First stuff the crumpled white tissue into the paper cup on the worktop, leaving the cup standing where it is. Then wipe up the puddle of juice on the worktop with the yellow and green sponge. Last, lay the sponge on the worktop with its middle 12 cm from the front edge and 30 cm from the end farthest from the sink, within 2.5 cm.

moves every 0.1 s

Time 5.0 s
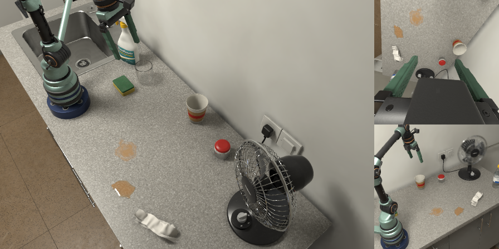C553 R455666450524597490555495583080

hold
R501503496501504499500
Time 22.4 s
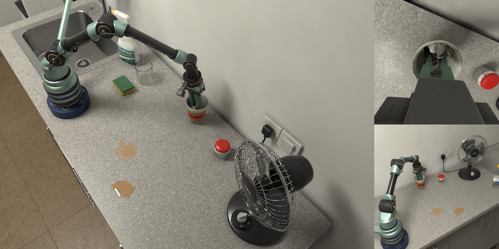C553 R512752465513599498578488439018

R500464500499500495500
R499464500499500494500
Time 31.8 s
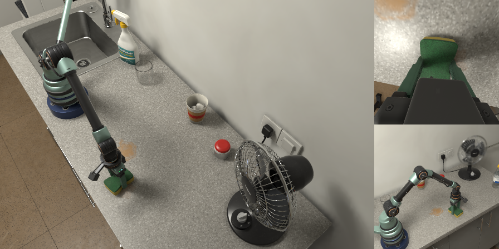C553 R439769389500600501575501433052

R493501493
R507501486
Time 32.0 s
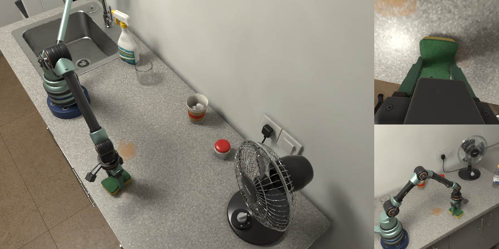C553 R438769387499600501573501432052

R518501481500499500500
R522501480500498500500
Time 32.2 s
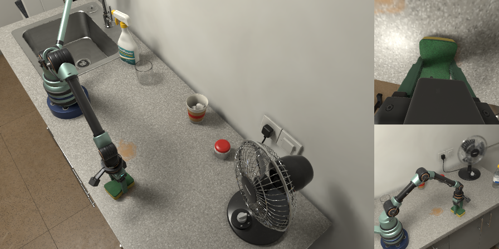C553 R442770383499600501574502433052

R522500480
R522500480
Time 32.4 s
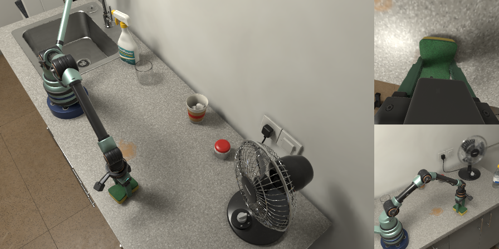C553 R446770379499600502574502433052

R523501479499498500500
R523501480
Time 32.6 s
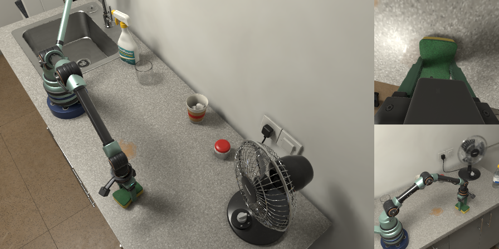C553 R451770375499600502575502434052

R521500481
R519500483499499500500
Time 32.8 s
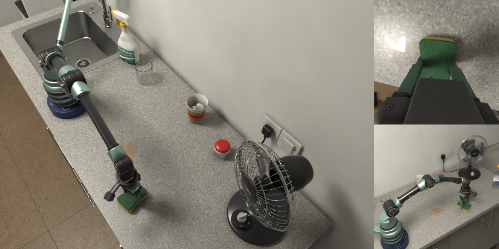C553 R455770371499600502576502435052

R514500488
hold
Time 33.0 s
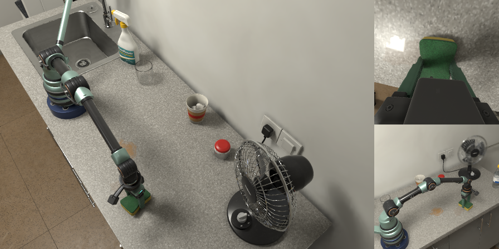C553 R457770369499600502576502435052

hold
R500501499
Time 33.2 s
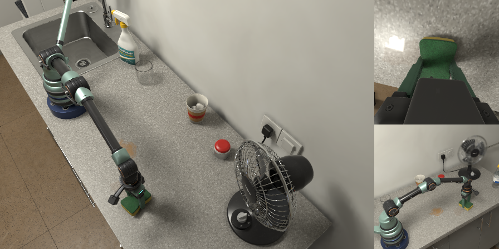C553 R458770369499600501576502435052

hold
R500501500500500500500
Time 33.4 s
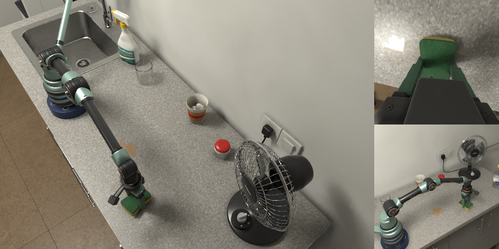C553 R458770369499600501576502435052

R501499499
R504492495499498499500
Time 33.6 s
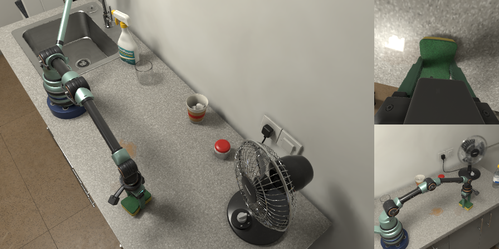C553 R458769369499600501576502435052

R508483489497495498500
R513477482493488495500
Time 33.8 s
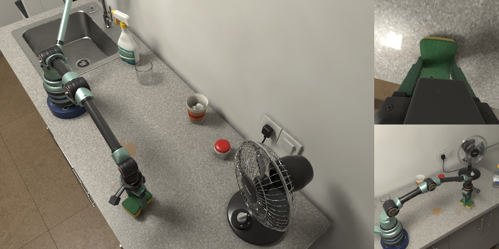C553 R460765366501600498579498439052

R516475477489482493500
R517479476487479493500
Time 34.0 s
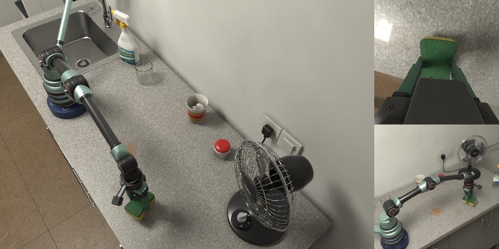C553 R463760361507599490587489452052

R516485477485478494500
R515490480484477495500
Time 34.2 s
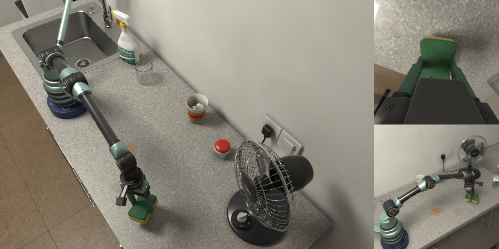C553 R467757356514597481593481468052

R514492481483478495500
R514495482482478496500
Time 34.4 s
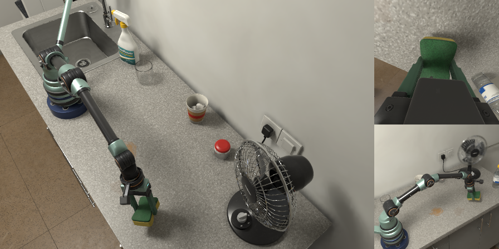C553 R470756353521594472596475486052

R513497482482479498500
R514500481481479499500
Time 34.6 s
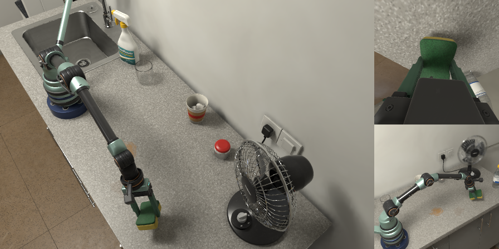C553 R473755349527589464596473505052

R514503481481480500500
R515509480480481501500
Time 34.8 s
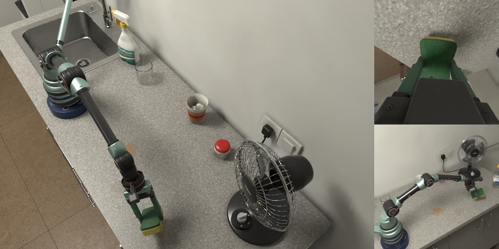C553 R475756345533584456594475522052

R516513479479482501500
R514518480482485501500
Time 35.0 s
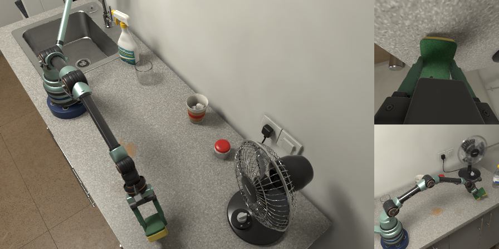C553 R479759341538577449591480538052

R512521483486489501500
R509521487491493501500
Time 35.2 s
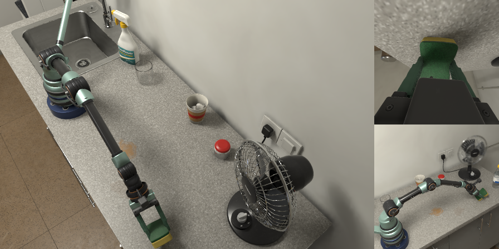C553 R481764337541572445588485545052

R507518491494496501500
R504512495
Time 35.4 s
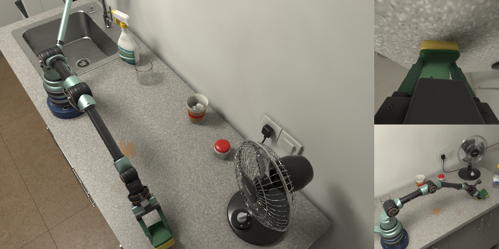C553 R483767336542571443587487548052

R501506498499499500500
hold
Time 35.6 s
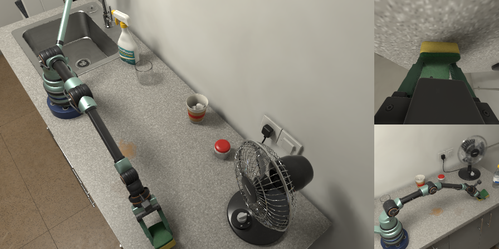C553 R483767335542570443587487548052

hold
R500502501500500500528
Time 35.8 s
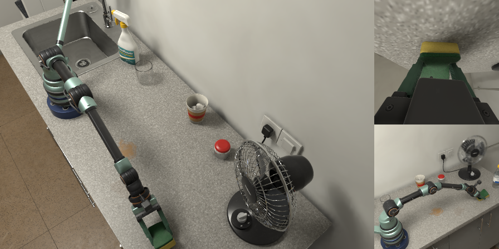C553 R483767335542570443587487548052

hold
hold
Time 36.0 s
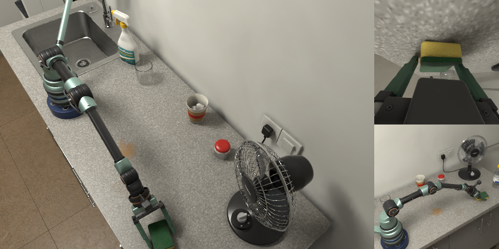C553 R483768336542570443586487549080

hold
R499499500
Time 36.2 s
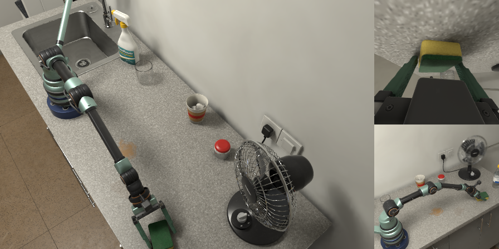C553 R483768336542570443586487549080

R496493504
R493486510
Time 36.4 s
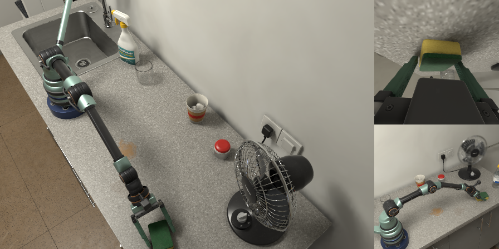C553 R482766337542570443587487548080

R489479515502500501500
R486475519503500502500
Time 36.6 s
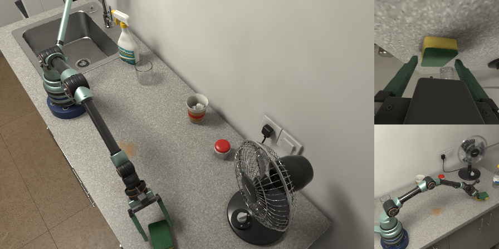C553 R480763339542571443587487548080

R484471521505500503500
R484467523507500505500
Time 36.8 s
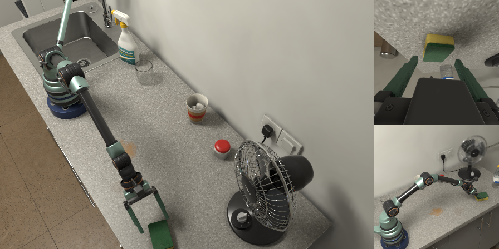C553 R476755345540574446587488548080

R484466522509500506500
R485467521510500507500
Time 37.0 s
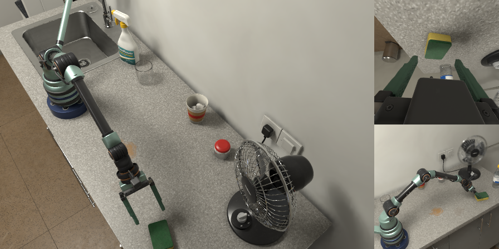C553 R473750348537578449587489547080

R487474517508500506500
R491481513506500504500
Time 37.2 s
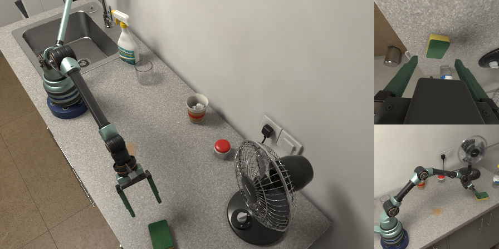C553 R470744352534582454588490547080

R495490507504500503500
hold
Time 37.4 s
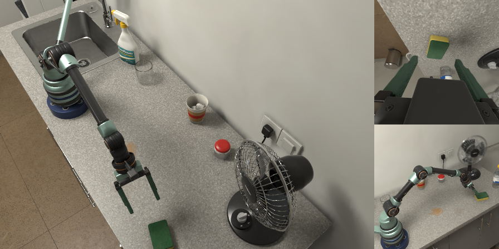C553 R469741354532584457588490546080

hold
hold
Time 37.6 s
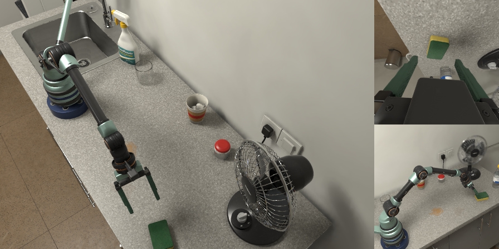C553 R469741354532585457588490546080

hold
hold
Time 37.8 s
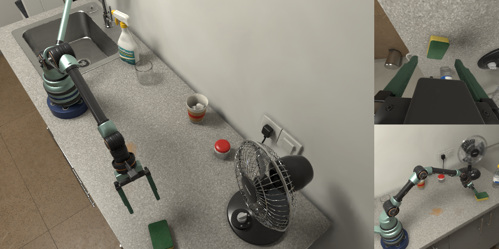C553 R469742354532585457588490546080

hold
hold
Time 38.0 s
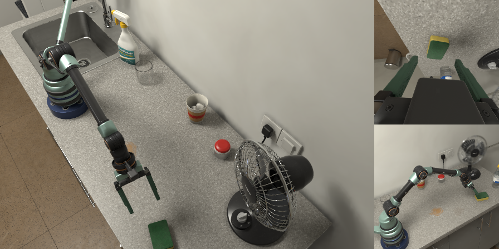C553 R469742353532585457588490546080

hold
hold
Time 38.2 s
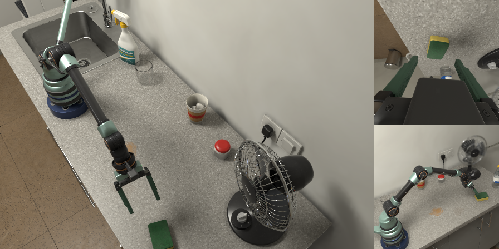C553 R469742353532585457588490546080

hold
hold
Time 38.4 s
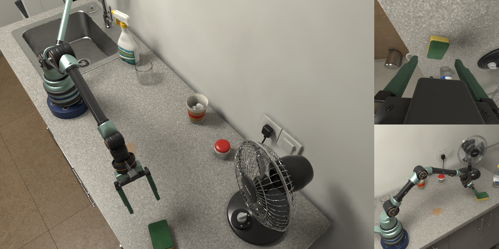C553 R469742353532585457588490546080

hold
hold
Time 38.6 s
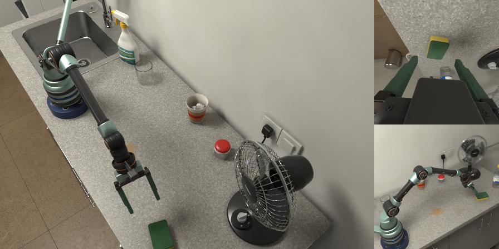C553 R469742353532585457588490546080

hold
hold
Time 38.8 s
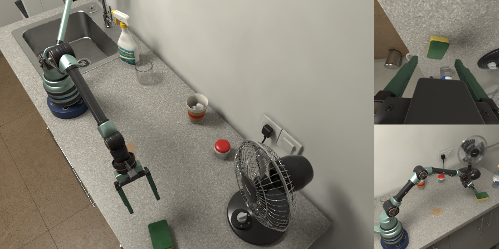C553 R469742353532585457588490546080

done
